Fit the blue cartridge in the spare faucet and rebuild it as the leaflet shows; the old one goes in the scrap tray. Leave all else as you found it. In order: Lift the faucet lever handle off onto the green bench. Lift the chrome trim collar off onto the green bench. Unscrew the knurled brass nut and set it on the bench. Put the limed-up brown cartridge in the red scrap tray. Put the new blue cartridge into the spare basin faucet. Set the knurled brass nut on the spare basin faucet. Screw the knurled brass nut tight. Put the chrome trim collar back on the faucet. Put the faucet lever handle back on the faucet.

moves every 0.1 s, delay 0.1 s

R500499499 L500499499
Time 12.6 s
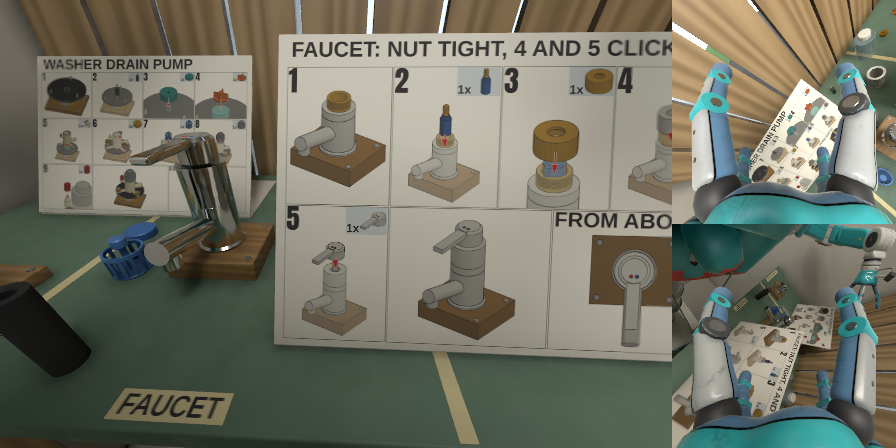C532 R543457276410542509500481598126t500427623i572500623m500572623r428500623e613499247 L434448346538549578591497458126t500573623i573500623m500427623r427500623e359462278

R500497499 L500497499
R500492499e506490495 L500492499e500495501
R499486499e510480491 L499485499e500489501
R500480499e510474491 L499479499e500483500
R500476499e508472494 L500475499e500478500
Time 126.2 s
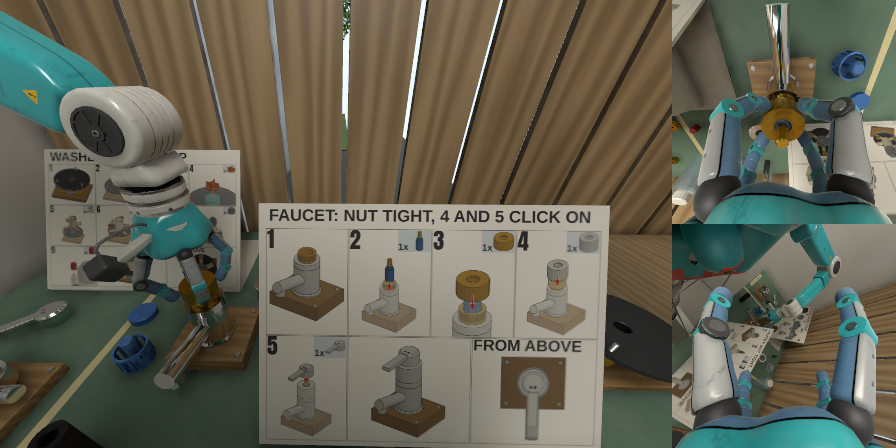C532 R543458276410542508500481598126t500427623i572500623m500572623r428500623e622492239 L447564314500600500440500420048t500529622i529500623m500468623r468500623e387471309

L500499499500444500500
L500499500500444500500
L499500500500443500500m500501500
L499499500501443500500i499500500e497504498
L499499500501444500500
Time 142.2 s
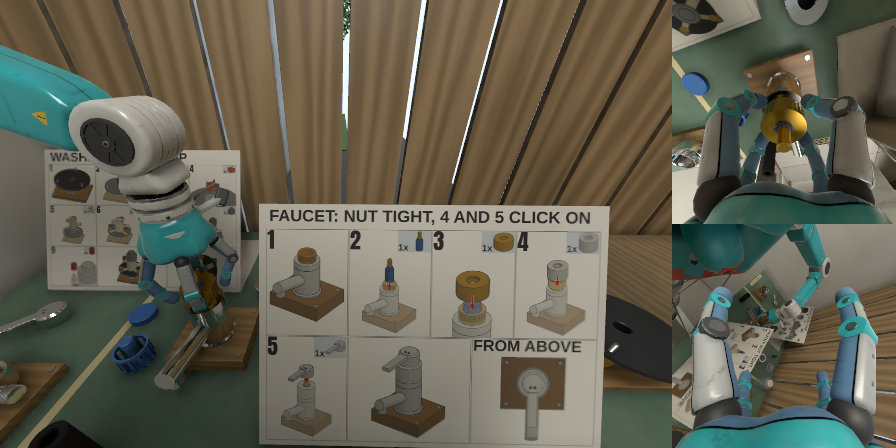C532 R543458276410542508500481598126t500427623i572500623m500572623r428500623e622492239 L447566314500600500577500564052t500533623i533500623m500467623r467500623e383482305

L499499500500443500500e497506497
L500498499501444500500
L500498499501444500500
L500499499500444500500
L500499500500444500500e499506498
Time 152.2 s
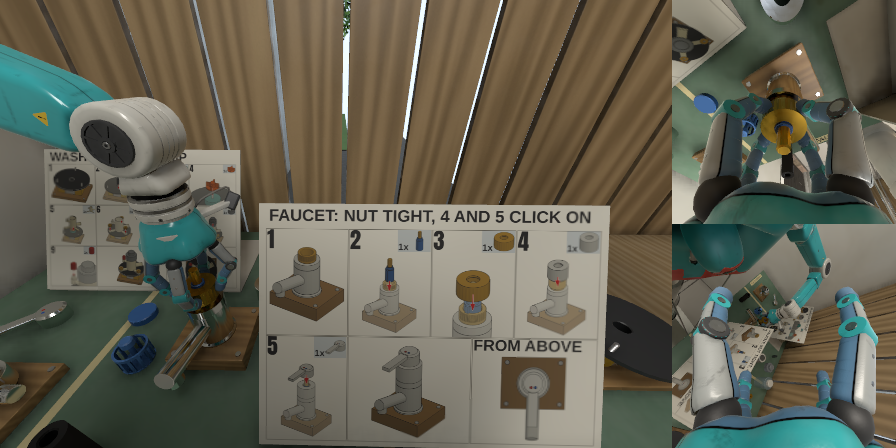C532 R543458276410542508500481598126t500427623i572500623m500572623r428500623e622492239 L447567314500600500600500505039t500526621i527500622m500474622r474500622e384480306

L500499499500553500500
L500499499500553500500
L500499499499553500500
L500499499499553500500
L500499499500553500500e505491504
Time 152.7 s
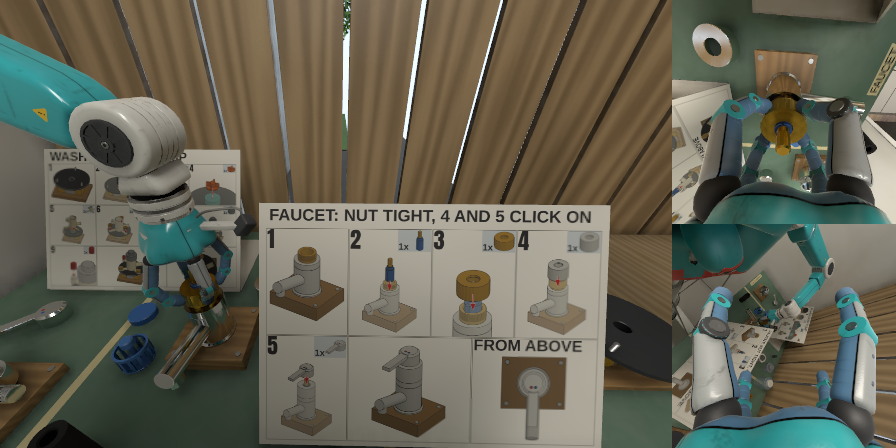C532 R543458276410542508500481598126t500427623i572500623m500572623r428500623e622492239 L447567314500600500560500420039t500526621i526500622m500474622r474500622e386476307

L500499499500553500500
L500499499500553500500
L500499499500552500500
L500499499500553500500
L500499499500553500500
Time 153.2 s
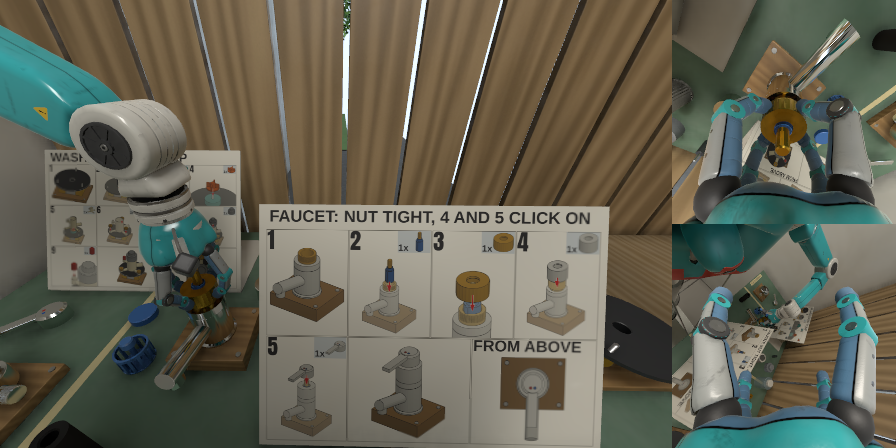C532 R543458276410542508500481598126t500427623i572500623m500572623r428500623e622492239 L447567314500600500467500406039t500526621i526500622m500474622r474500622e388473309

L500499498500553500500e507492505
L500500498500554501500
L500500498500551501500
L500500498500533500500
L500500498500515500500
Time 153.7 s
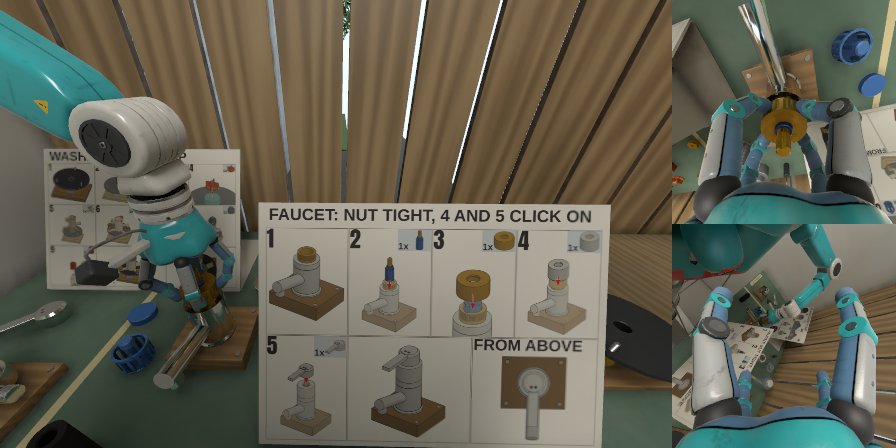C532 R543458276410542508500481598126t500427623i572500623m500572623r428500623e622492239 L447566314500600500409500459040t500526621i527500622m500473622r474500622e390469310

hold
hold
Lt500477488i463500478m500537478r535500479
Lt500492497i486500495m500515495r514500495
Lt500501500i501500500m500500501r500500501
Lt500502500i502500500m500499500r499500500
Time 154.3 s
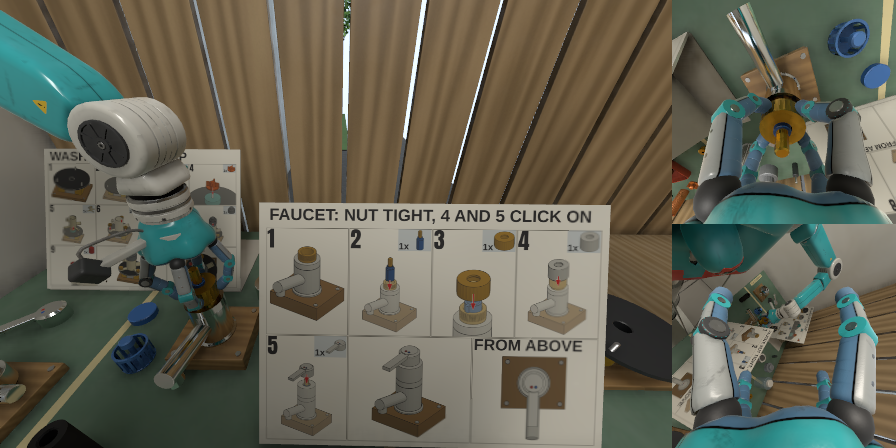C532 R543458276410542508500481598126t500427623i572500623m500572623r428500623e622492239 L447566314500600500407500462041t500526621i527500622m500471623r473500622e390469310

Lt500503500i503500500m500498500r498500500
Lt500503500i504500500m500497500r498500499
Lt500511501i510500501m500490500r491500500
Lt500512501m500491500r489500500
Lt500508501i508500500r491500500
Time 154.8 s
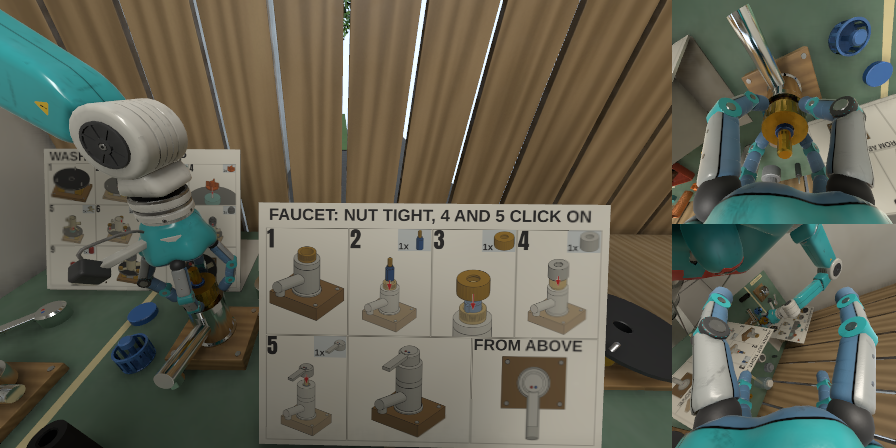C532 R543458276410542508500481598126t500427623i572500623m500572623r428500623e622492239 L447567314500600500407500464056t500534622i534500623m500465623r466500623e390469311

Li504500500r496500500
L499496500
L499487500
L499476499
L499466498500498500500
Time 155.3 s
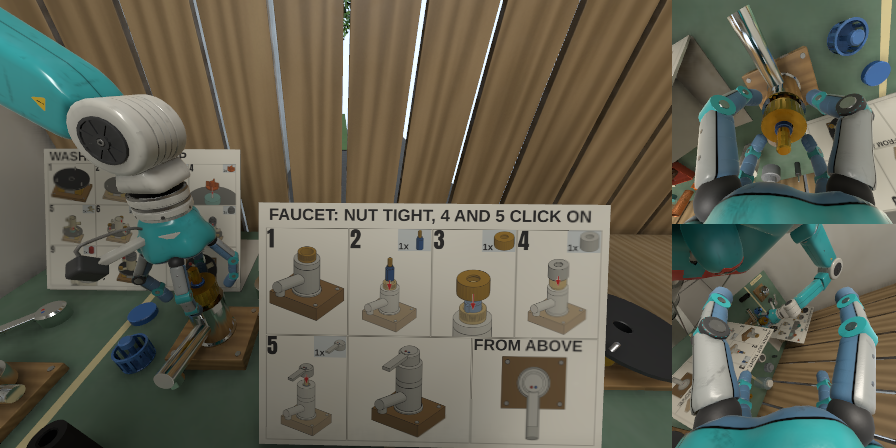C532 R543458276410542508500481598126t500427623i572500623m500572623r428500623e622492239 L447563314500600500407500464066t500540623i539500623m500460623r460500623e389466310

L499462500500494500500
L500469506500485500500
L500482513500474500500
L502494524500463500500e505497503
L504504533500456500500e511503508
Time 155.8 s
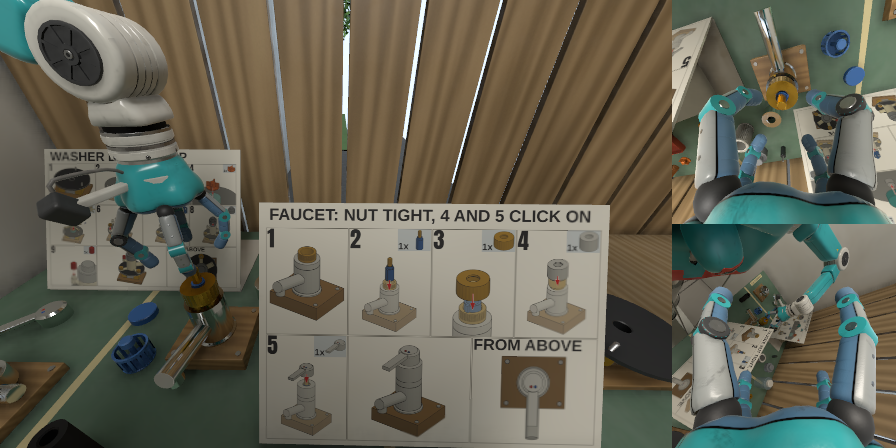C532 R543458276410542508500481598126t500427623i572500623m500572623r428500623e622492239 L447549318500600500421500439066t500540623i539500623m500460623r460500623e386459308

L507516538500451500500e516513512
L510527538500448500500e522522515
L516538533500448500500e527529517
L520545526500451499500e532534516
L522548516501459499500e531537512
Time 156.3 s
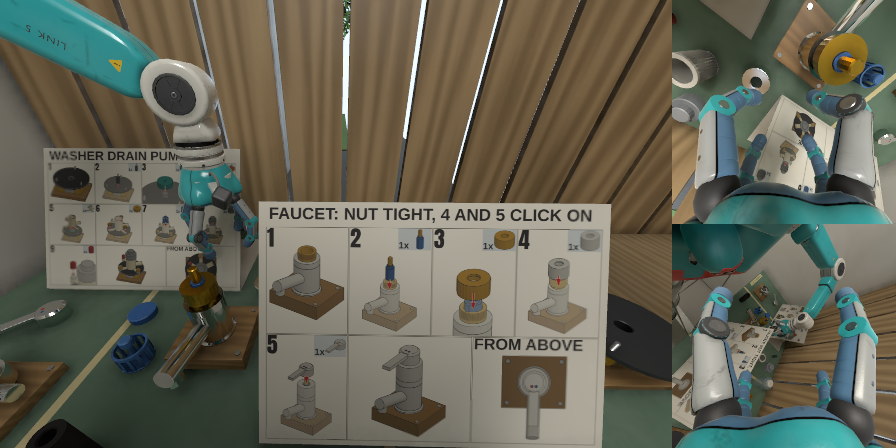C532 R543458276410542508500481598126t500427623i572500623m500572623r428500623e622492239 L453563337500600500501500400066t500540623i539500623m500460623r460500623e400472315

L521546508501469500500
L518535502500480500500
L513524499500488500500
L507511499501494500500
L502502499
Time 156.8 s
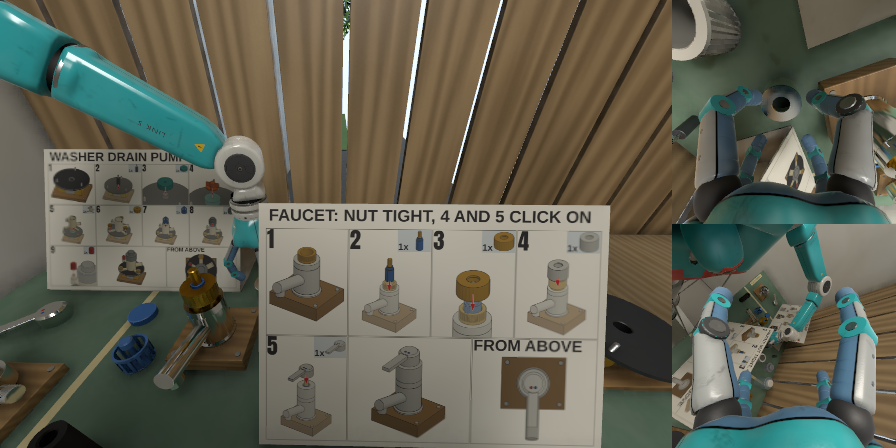C532 R543458276410542508500481598126t500427623i572500623m500572623r428500623e622492239 L462583341500600500544500410066t500540623i539500623m500460623r460500623e411485317

L500499499
hold
L500500499
L500507500
L500515500
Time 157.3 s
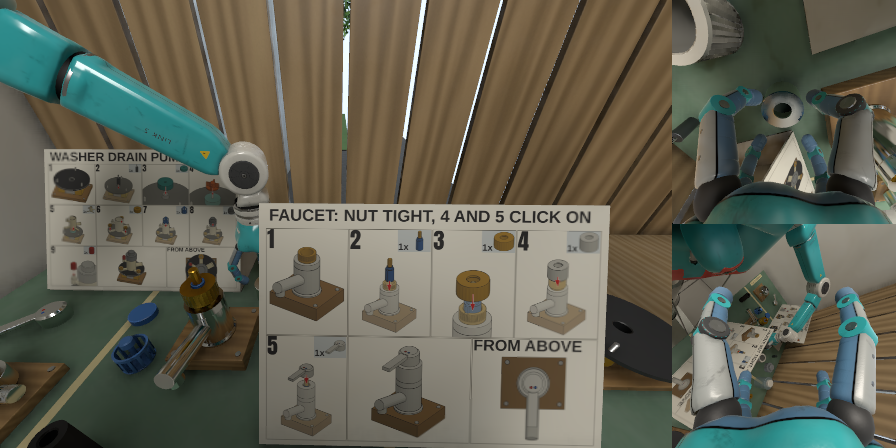C532 R543458276410542508500481598126t500427623i572500623m500572623r428500623e622492239 L463584341500600500544500410066t500540623i539500623m500460623r460500623e411486317

L500517500
L500514500
L499511500
L500508500500500499500
L500504500
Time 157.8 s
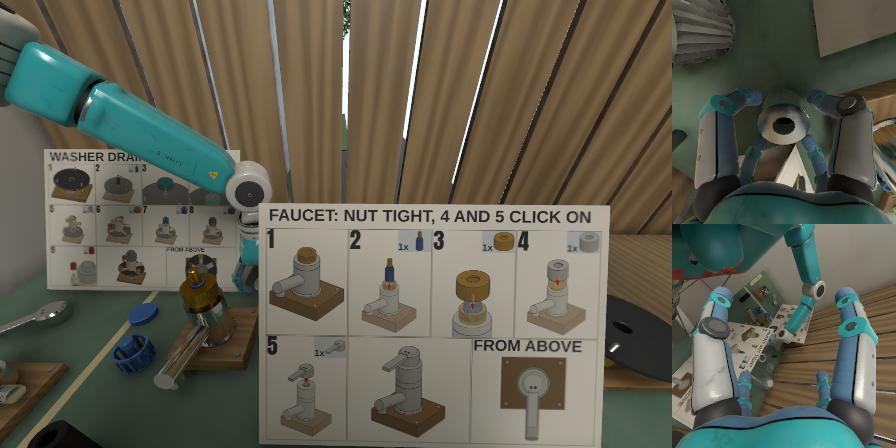C532 R543458276410542508500481598126t500427623i572500623m500572623r428500623e622492239 L462592342500600500544500410066t500540623i539500623m500460623r460500623e413492316

L500500499
hold
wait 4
L499498500
hold
hold
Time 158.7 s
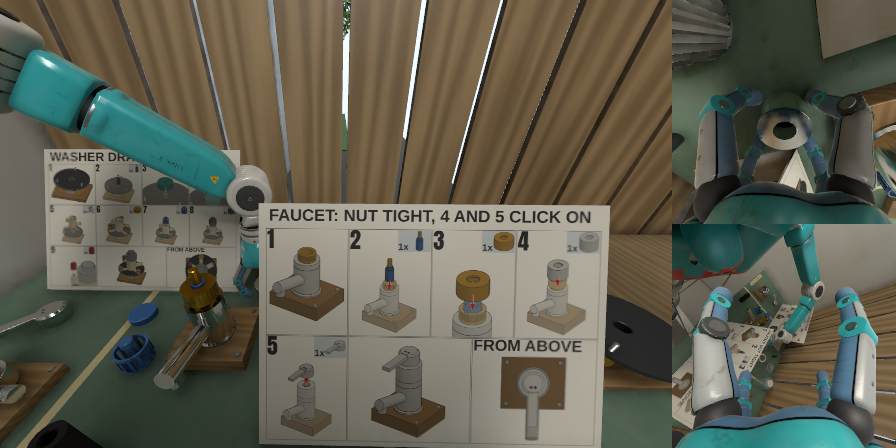C532 R543458276410542508500481598126t500427623i572500623m500572623r428500623e622492239 L462593342501600500544500410066t500540623i539500623m500460623r460500623e413492316

hold
Lt500496500i495500500m500505500r505500500
hold
Lt500496500i495500500
Lt500496500i495500500m500505500r504500500
Lt500496500i495500500m500505500r504500500
Lt500496500i495500500r504500500
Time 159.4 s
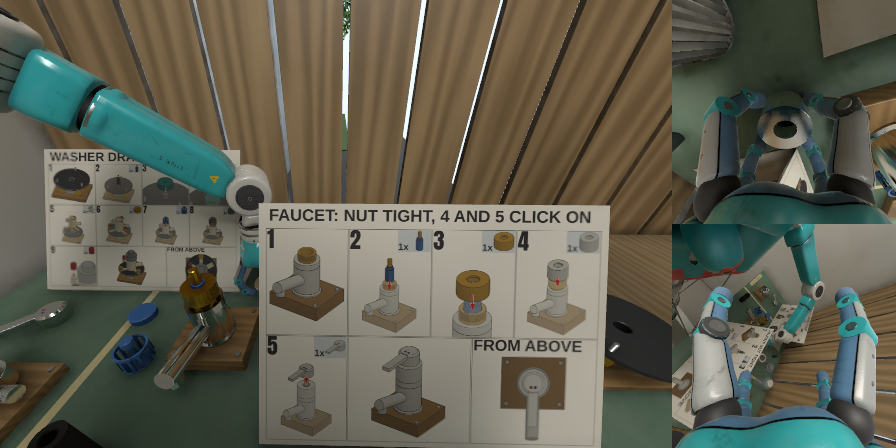C532 R543458276410542508500481598126t500427623i572500623m500572623r428500623e622492239 L462593342501600500544500410055t500535623i533500623m500466623r465500623e413492316

Lt500496500i495500500m500504500r504500500
Lt500494499i490500497m500509498r509500498
Lt500480492i471500486m500529487r529500488
Lt500468483i457500471m500543472r543500473
Lt500466480i455500467m500545467r546500468
Lm500545469
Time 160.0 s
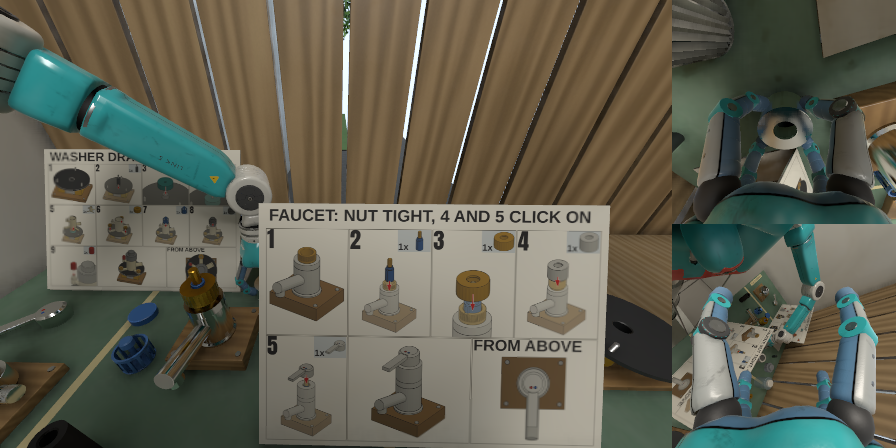C532 R543458276410542508500481598126t500427623i572500623m500572623r428500623e622492239 L462593342501600500544500410047t500531622i529500622m500470622r469500622e413492316

L500492499i456500468r545500469
L500481499
L496468500500501500500
L489456499
L482448495500502501500
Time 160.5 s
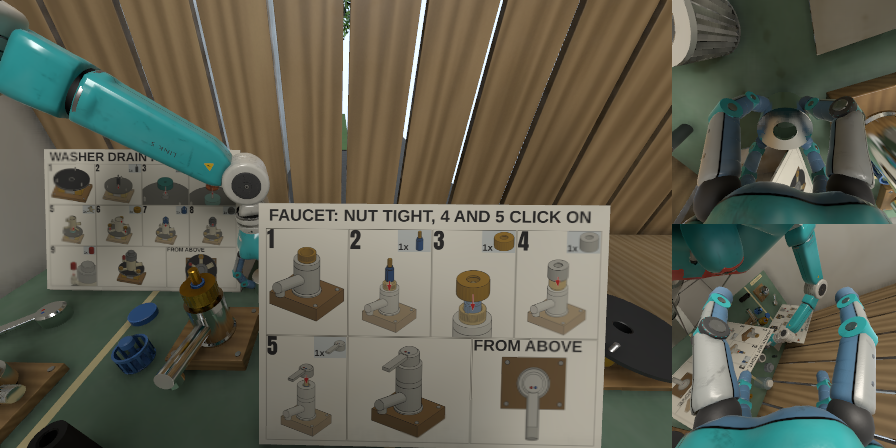C532 R543458276410542508500481598126t500427623i572500623m500572623r428500623e622492239 L461583342501600500543500410047t500530622i529500622m500470622r469500622e408484317

L478443489500503501500
Re500499500 L477444479500504501500e467458488
L478447469500504501500
L482454461500503501500
L486463457499502500500
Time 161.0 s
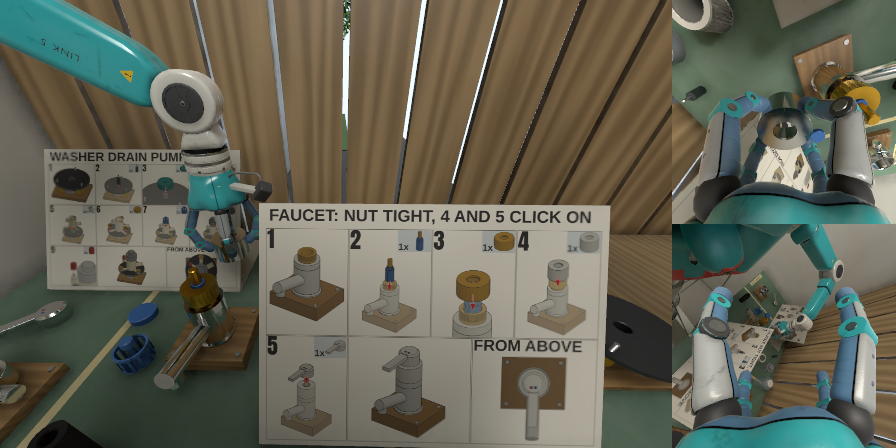C532 R543458276410542508500481598126t500427623i572500623m500572623r428500623e622492239 L451555331500600501538501408047t500530622i529500622m500470622r469500622e390463310

L491476460499502500500
L496488467
L499499478
L500507490500501500500
L500508496
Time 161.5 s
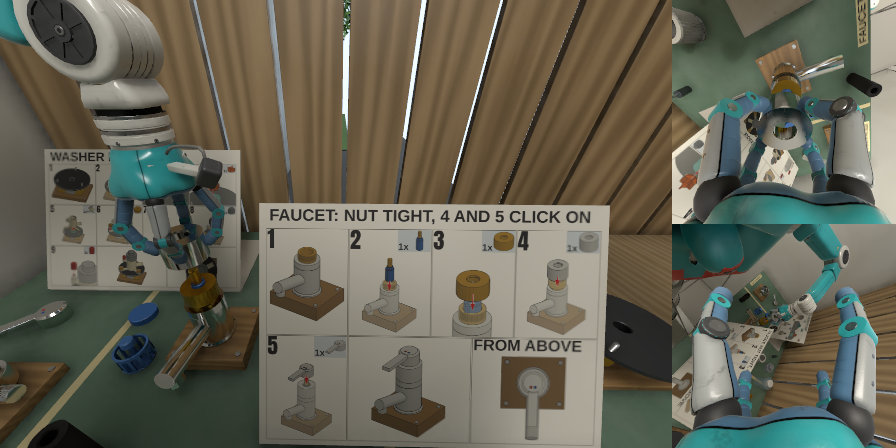C532 R543458276410542508500481598126t500427623i572500623m500572623r428500623e622492239 L448547315500600500536500407047t500530622i529500622m500470622r469500622e385460306

hold
hold
hold
L500507500
L500515501
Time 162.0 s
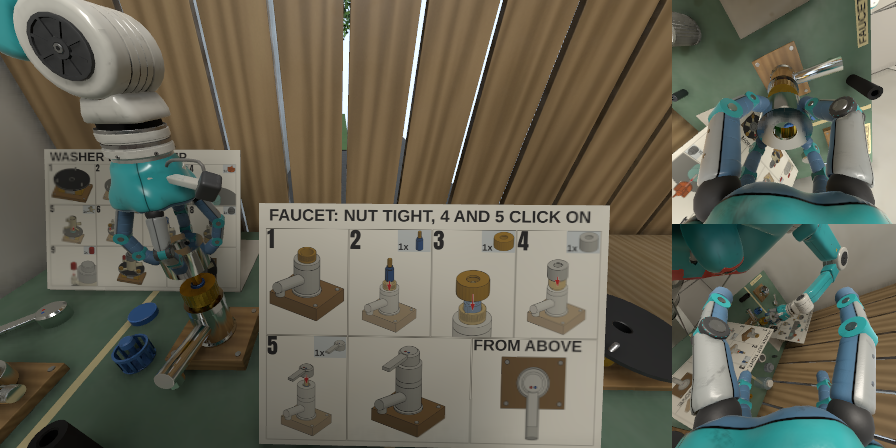C532 R543458276410542508500481598126t500427623i572500623m500572623r428500623e622492239 L448550314500600500535500407047t500530622i529500622m500470622r469500622e385462307

L500518501e508508506
L501517500e506509505
L501512499e503508503
L500508499e502505502
L499506500
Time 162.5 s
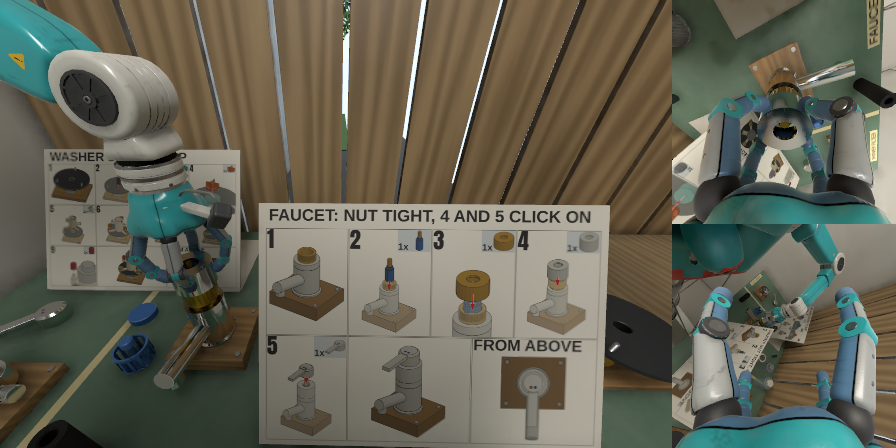C532 R543458276410542508500481598126t500427623i572500623m500572623r428500623e622491239 L448558315500600500535500406047t500530622i529500622m500470622r469500622e388466309

L500506499
Li456499469
hold
hold
L499504499
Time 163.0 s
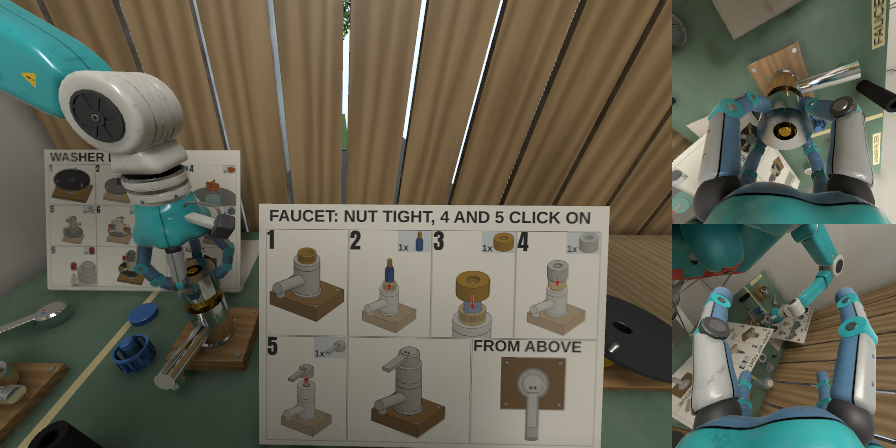C532 R543458276410542508500481598126t500427623i572500623m500572623r428500623e622492239 L448561315500600500535500406047t500530622i529500622m500470622r469500622e388467309

L500510499
L500513499500499500500
L500512499
L500509499
L500507500
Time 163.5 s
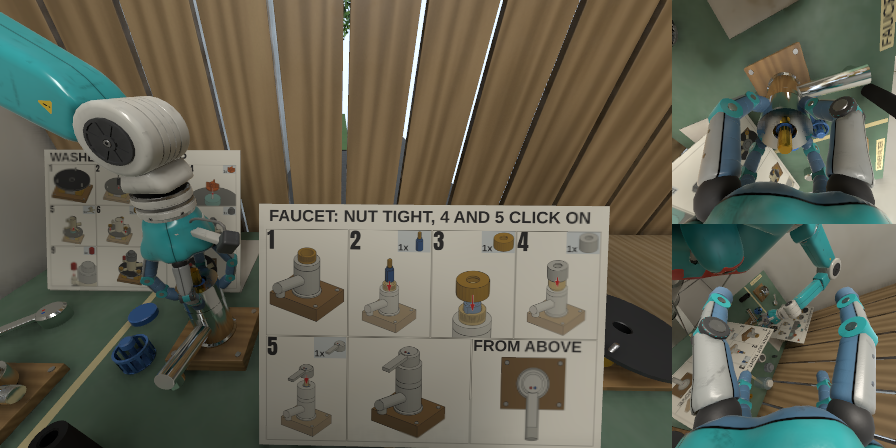C532 R543458276410542508500481598126t500427623i572500623m500572623r428500623e622492239 L448566315500600500536500407047t500530622i529500622m500470622r469500622e389471310

L500510500
L500511500
L500511500
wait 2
L500506500
L500502500
L500498500
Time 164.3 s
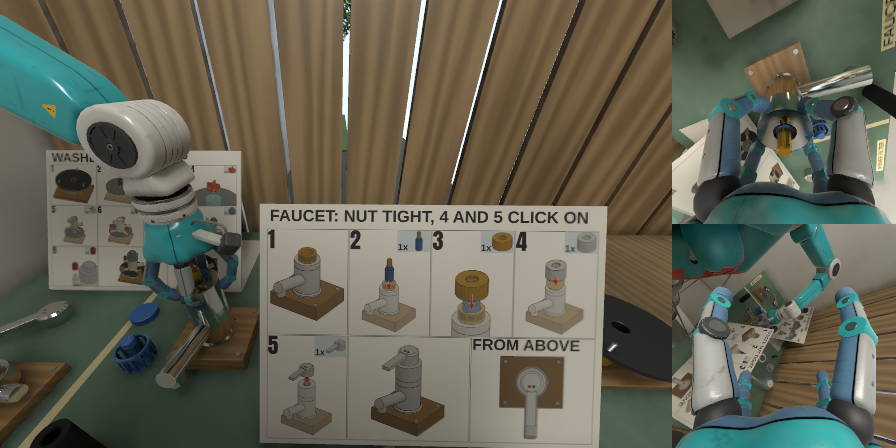C532 R543458276410542509500481598126t500427623i572500623m500572623r428500623e622492239 L448567315499600500536500407047t500530621i529500622m500470622r469500622e389471311

L500495500
L500495500
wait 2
Lt500482493i474500488m500526488r526500489
Lt500500499i499500500m500501500r501500500
Lt500501500i501500500m500499500r499500500
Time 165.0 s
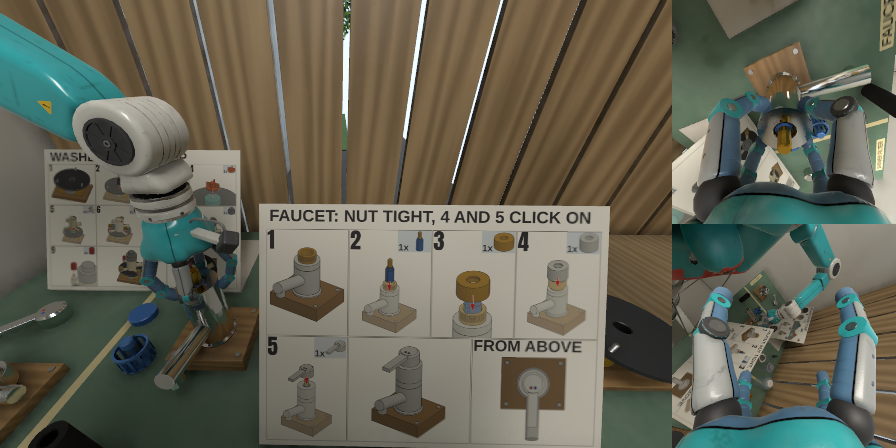C532 R543458276410542508500481598126t500427623i572500623m500572623r428500623e622492239 L448566315500600500536500407049t500531622i530500622m500469622r468500622e389471310

Lt500502500i502500500m500498500r498500500
Lt500502500i503500500m500497500r498500500
Lt500503500i503500500m500497500r498500500
hold
Lt500501500
Li504500500m500497500r499500500
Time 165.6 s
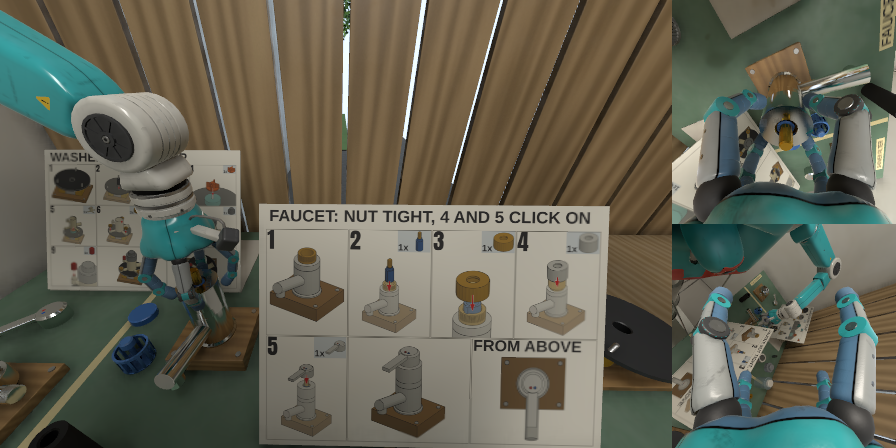C532 R543458276410542508500481598126t500427623i572500623m500572623r428500623e622492239 L448565315500600500536500407058t500536622i535500623m500465623r464500623e389470310

Lt500501501m500497500r498500500
L499493499t500502501i504500500
L499483499m500498500
L500473499
L500468499i501500501m500499501
L497472500
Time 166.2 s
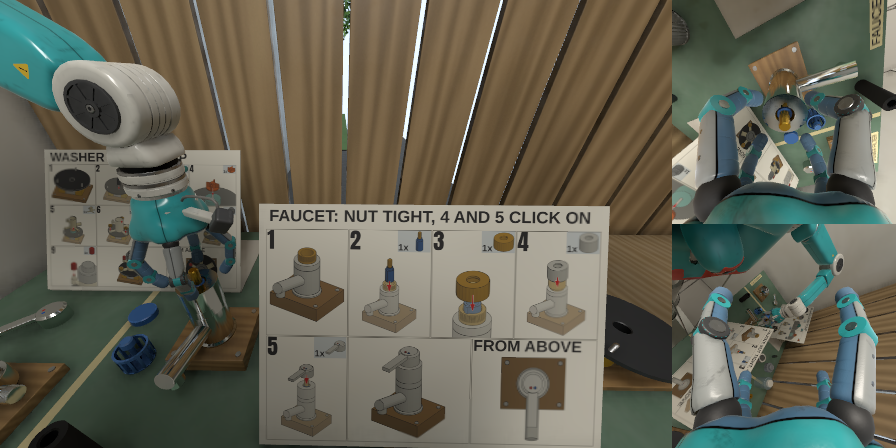C532 R543458276410542508500481598126t500427623i572500623m500572623r428500623e622492239 L448556315500600500536500407062t500538623i538500623m500462623r462500623e387465308

L493480501500499500500t500501500
L485489504500496500500
L473496507500493500500
L461503511500488500500e477493479
L451509514500483500500e476493476
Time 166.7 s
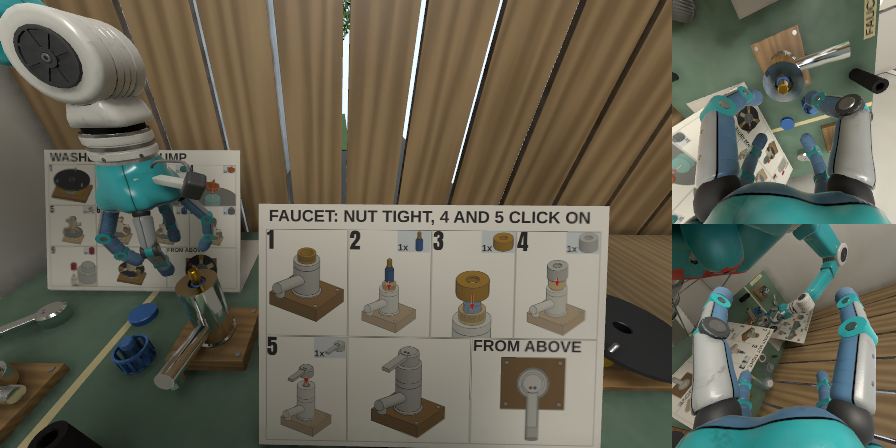C532 R543458276410542508500481598126t500427623i572500623m500572623r428500623e622492239 L436551318500600500546500411064t500539623i539500623m500462623r462500623e378460301

L446514515500479500500
L444519515499477500500
L445522514499475500500
L446525511500474500500
L446527507500473500500
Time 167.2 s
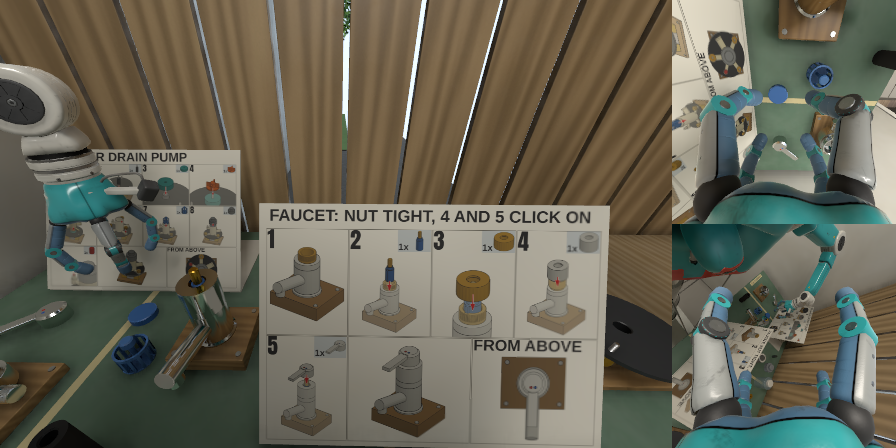C532 R543458276410542508500481598126t500427623i572500623m500572623r428500623e622492239 L407562326500600499579499439064t500539623i539500623m500462623r462500623e367460290

L446529502500473500500
L447530499500475500500
L447529497500477500500
L448527497500479500500
L451524497500482500500
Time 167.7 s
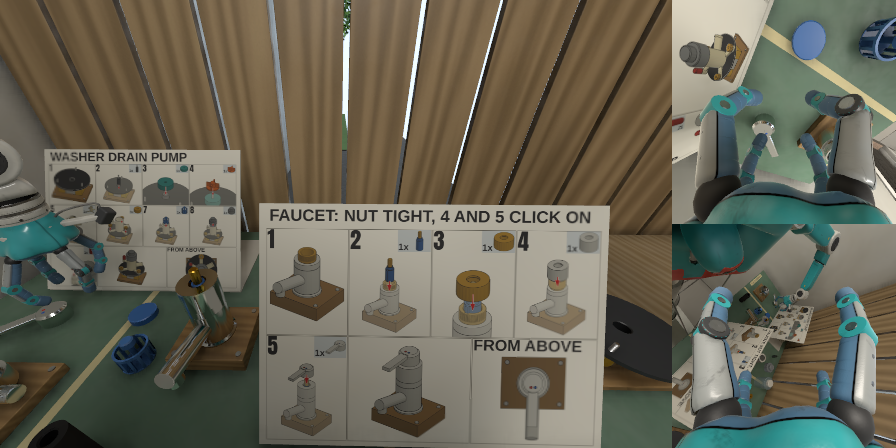C532 R543458276410542508500481598126t500427623i572500623m500572623r428500623e622492239 L377578326500600499598500480064t500539623i539500623m500462623r462500623e364466286

L459520498500487500500
L468515498500491500500
L480509499500495500500
hold
hold
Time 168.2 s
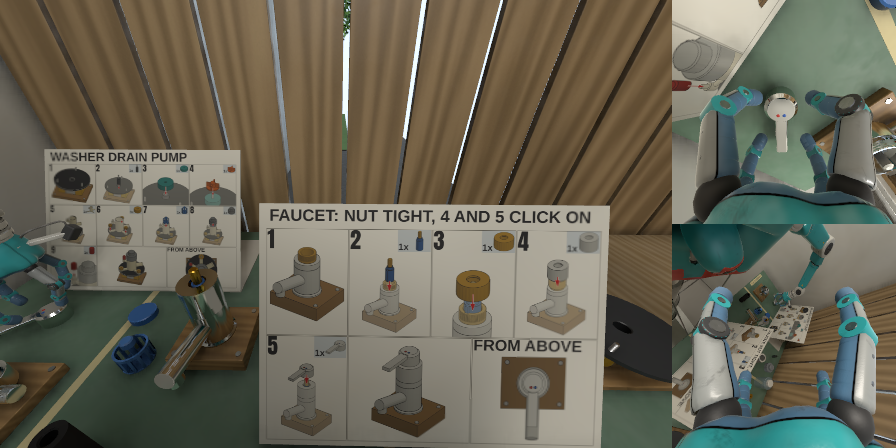C532 R543458276410542508500481598126t500427623i572500623m500572623r428500623e622492239 L363585326500600499600500495064t500539623i539500623m500462623r462500623e363471286

hold
hold
L499504501501500501500e504503505
L498511502
L499515502
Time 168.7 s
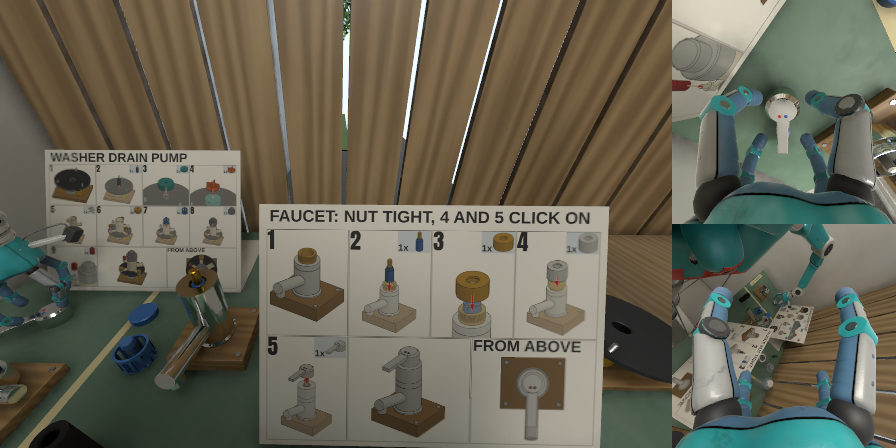C532 R543458276410542509500481598126t500427623i572500623m500572623r428500623e622492239 L362588327499600500600501495064t500539623i539500623m500462623r462500623e365473288

L500517500
L501515499
L500511499
hold
hold
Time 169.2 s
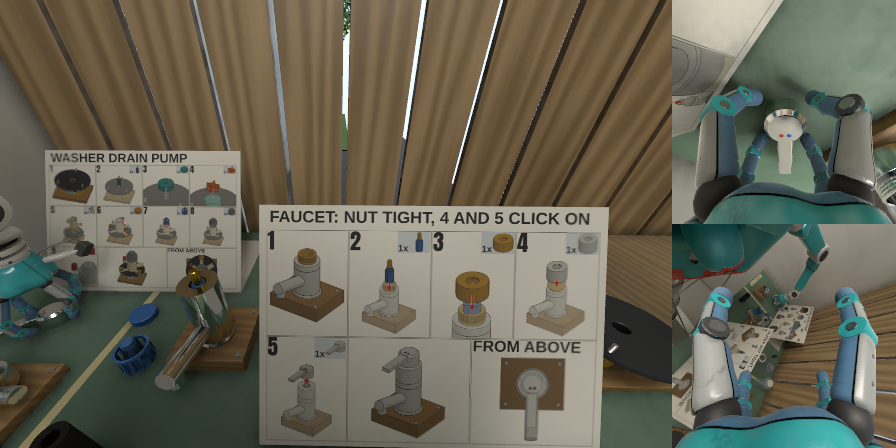C532 R543458276410542508500481598126t500427623i572500623m500572623r428500623e622492238 L362594327499600500600501495064t500539623i539500623m500462623r462500623e366479289

L500499499
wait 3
Lt500496501i495500500m500505500r504500501
hold
Lt500495500i494500499m500506499r505500500
Lt500494500i494500500m500506500r505500500
Lt500494500i495500500m500505500r506500500
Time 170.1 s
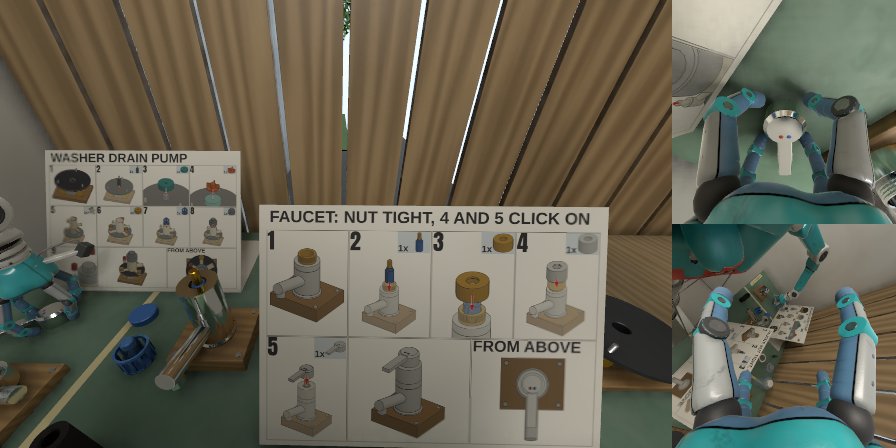C532 R543458276410542508500481598126t500427623i572500623m500572623r428500623e622492238 L362595327499600500600501495054t500534623i534500623m500467623r466500623e366479289

Lt500495500i495500500m500505500r505500500
Lt500494500i495500500m500505500r505500500
Lt500494500i495500500m500505500r505500500
Lt500494500i495500500m500505500r505500500
Lt500500499i495500500m500505500r505500500
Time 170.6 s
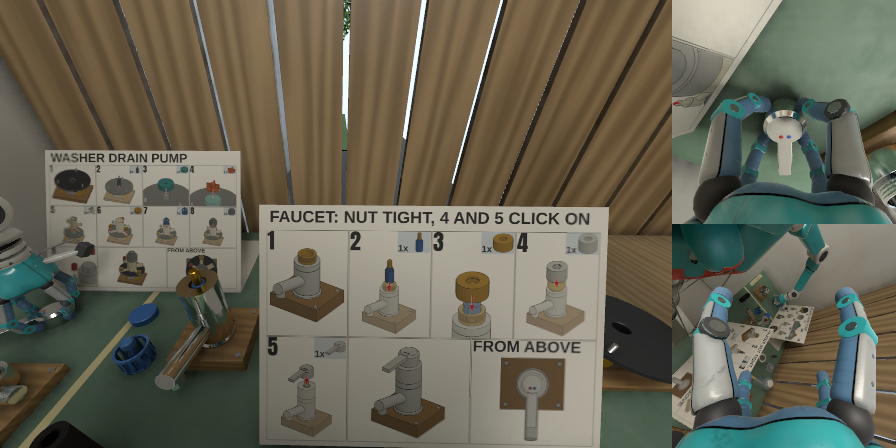C532 R543458276410542508500481598126t500427623i572500623m500572623r428500623e622492238 L362595327499600500600501495039t500526624i527500623m500473623r473500623e366479289

Li495500500m500501500r501500500
Lt500491497i490500496m500511496r511500496
Lt500476489i472500484m500529484r530500484
Lt500468481i459500469m500542469r542500469
Lt500474486i466500478m500536477r536500477
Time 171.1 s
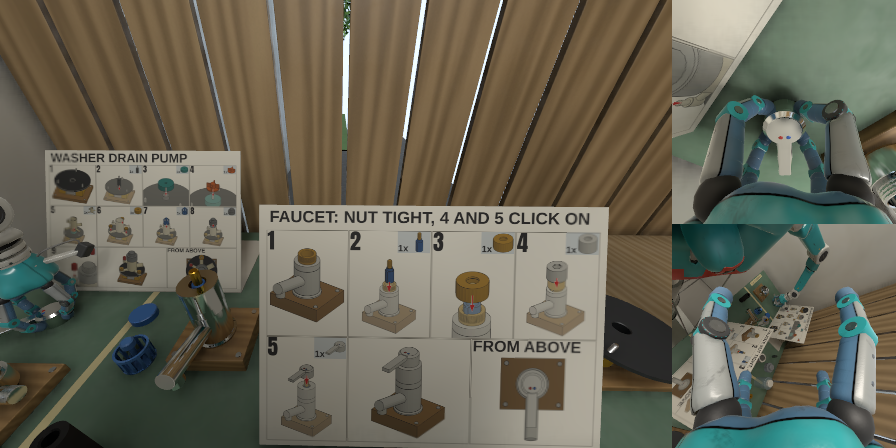C532 R543458276410542508500481598126t500427623i572500623m500572623r428500623e622492238 L362595327499600500600501495034t500523623i523500623m500476623r475500623e366479289

hold
L500494500m500535478
L500485500
L502479500500499500500
L508477500500498500500
L517475499500495500500t500471482i463500474m500539473r539500473
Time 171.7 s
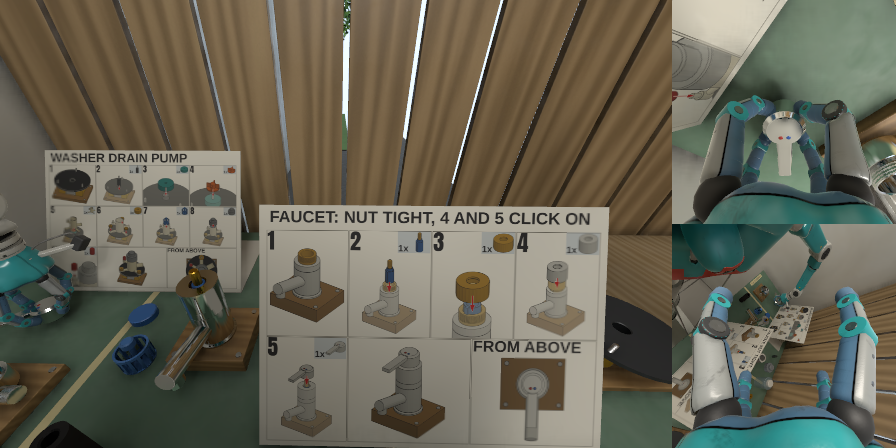C532 R543458276410542508500481598126t500427623i572500623m500572623r428500623e622492238 L363589327499600500600501496034t500523623i523500622m500476623r476500623e365473288

L528470499500493500500t500469479i460500469m500542468r542500468
L537466499500490501500t500466476i457500464m500544463r544500463
L544463497500487501500m500544464
L549463496500485500500t500467477i458499465
L550465495500483500500
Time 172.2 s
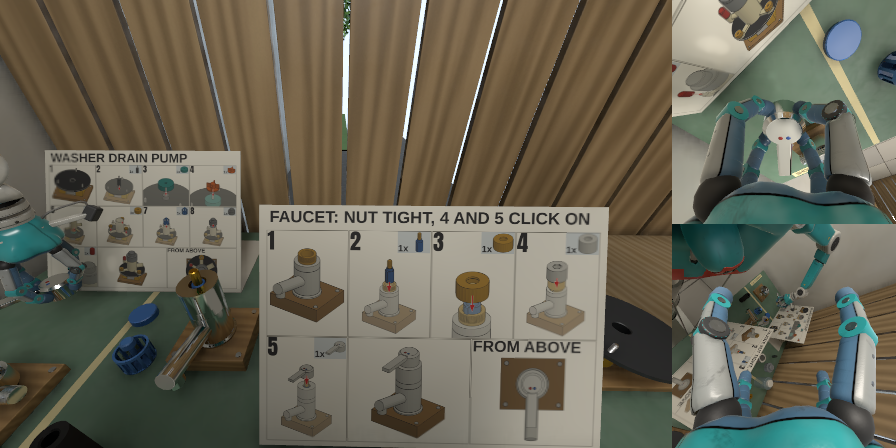C532 R543458276410542508500481598126t500427623i572500623m500572623r428500623e622492238 L382573326499600501599500514033t500523622i523500622m500476623r476500623e364461285

L552467495500482500500
L552469494500482500500
L554472492499482500500e511494513
L555474491499482500500
L555476490500482500500
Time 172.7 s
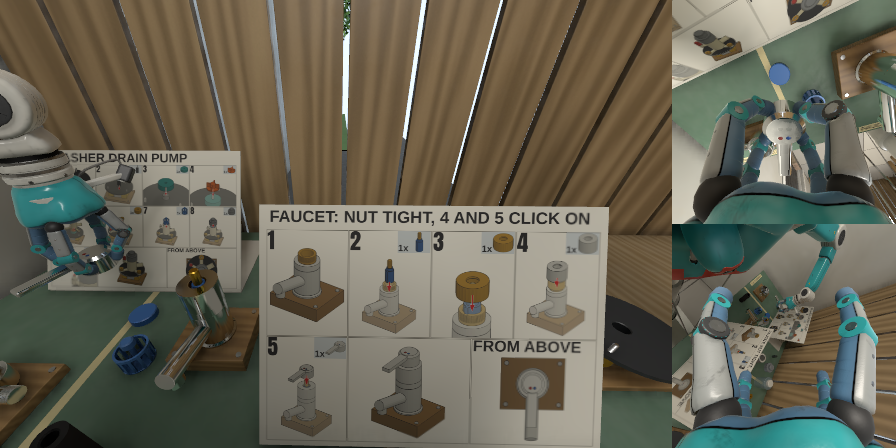C532 R543458276410542508500481598126t500427623i572500623m500572623r428500623e622492239 L411556323500600500590500545033t500523622i523500622m500476623r476500623e368456289

L555478489500483500500
L554482488500486500500
L551487488500488500500
L542493489500491500500i458499466r544499464e528503526
L531499491500494500500i458499466r544499464
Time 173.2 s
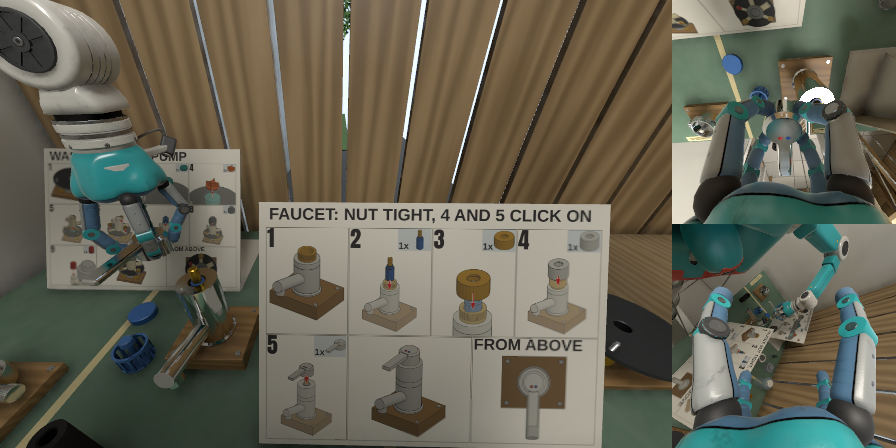C532 R543457276410542508500481598126t500427623i572500623m500572623r428500623e622491239 L440547317500600500575500566033t500523622i523500622m500476623r476500623e381458303

L519504493i458499466r544499464
L508508496i458499466r544499464
L502507499500499499500i458499466r544499464
Lt500467476i458499466r544499464
L500499499500500500500i458498466r544498464
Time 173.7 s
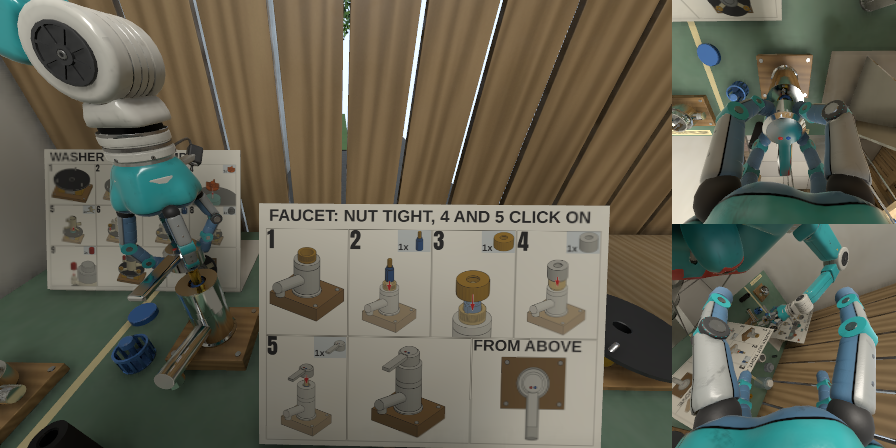C532 R543458276410542508500481598126t500427623i572500623m500572623r428500623e622492239 L447551315501600500572500570033t500523622i523500622m500476623r476500623e385461307

Li458498466r544498464
Li458498466r544498464
L500501499i458498466r544498464
L500506499500502500500i458498466r544498464
L500508499i458498466r544498464
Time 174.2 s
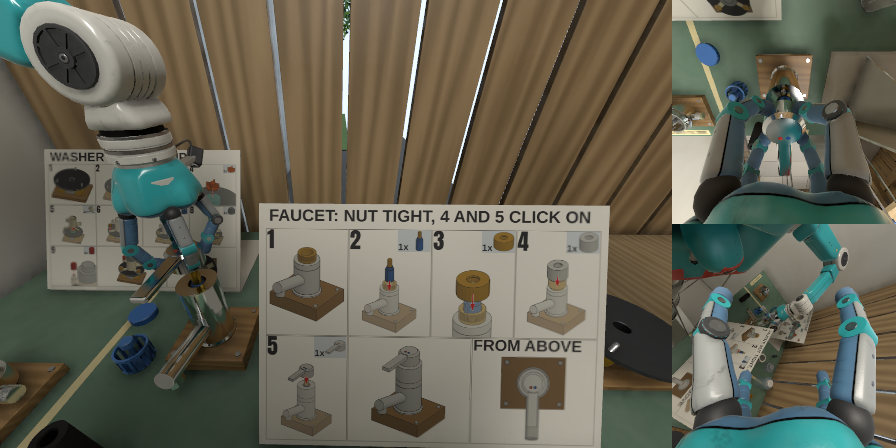C532 R543458276410542508500481598126t500427623i572500623m500572623r428500623e622492239 L448551315500600500572500569033t500523622i523500622m500476623r476500623e386462307

L500506500i458498466r544498464
L500505500i458498466r544498464
L499505499i458498466r544498464
L499503499i458498466r544498464
L499501499i458498466r544498464
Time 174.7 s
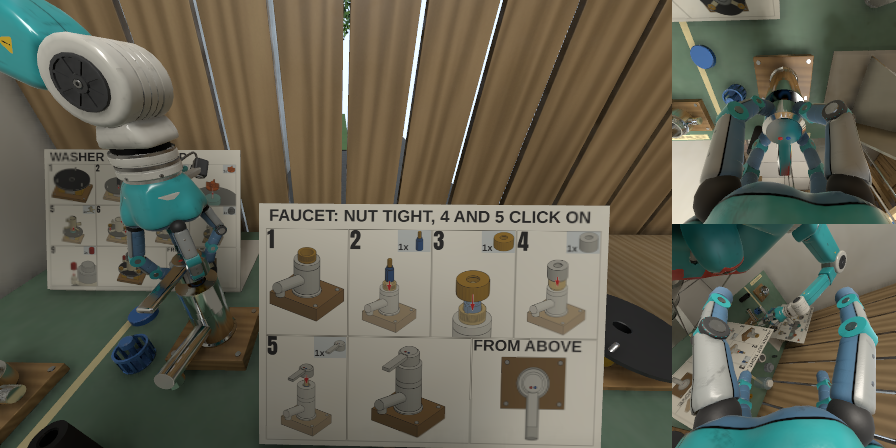C532 R543458276410542508500481598126t500427623i572500623m500572623r428500623e622492239 L448555315500600500573500568033t500523622i523500622m500476623r476500623e386464308

Li458498466r544498464
Li458498466r544498464
L499499499500500501500i458498466r544498464
Li458497466r544498464
Li458497466r544498464
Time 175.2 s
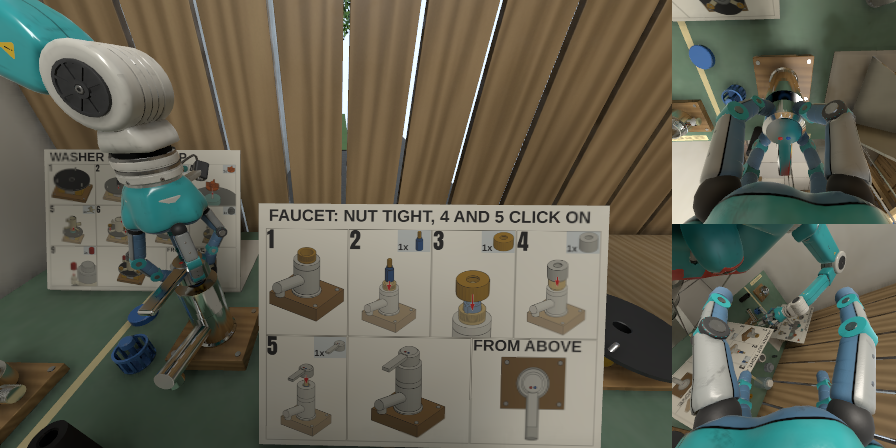C532 R543458276410542508500481598126t500427623i572500623m500572623r428500623e622492239 L448556315500600500573500568033t500523622i523500622m500476623r476500623e387464308

L499501499i458497466r544498464
L499507499i458497466r544497464
L499510499i458497466r544497464
L499509499i458497466r544497464
L499507499i458497466r544497464
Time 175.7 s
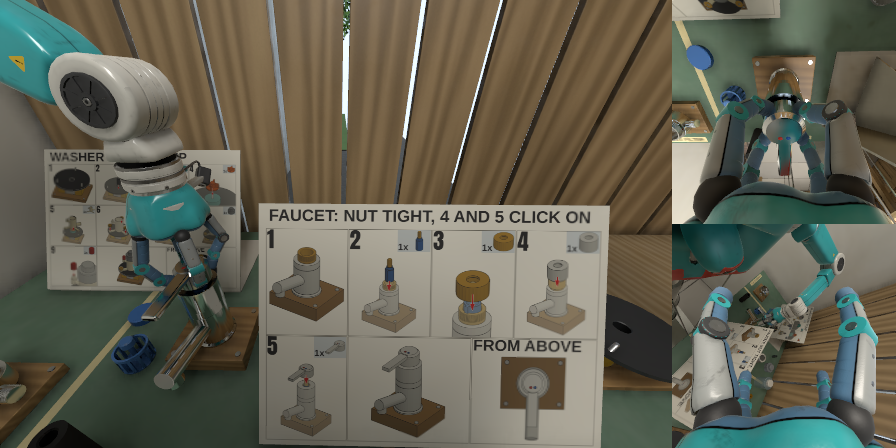C532 R543458276410542508500481598126t500427623i572500623m500572623r428500623e622492239 L448559315500600500573500568033t500522622i523500622m500476622r476500622e387466309

L499510499i458497467r544497465
L499511499t500467477i458500465
hold
hold
L499506499
L499502499
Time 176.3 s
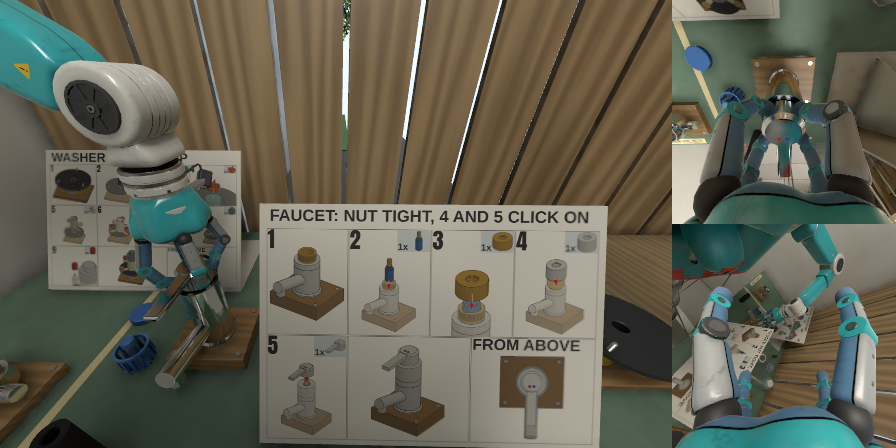C532 R543458276410542509500481598126t500427623i572500623m500572623r428500623e622492239 L448559315500600500573500568033t500522622i523500622m500476622r476500622e387466309

L499498499
L499495499
L499495499
hold
hold
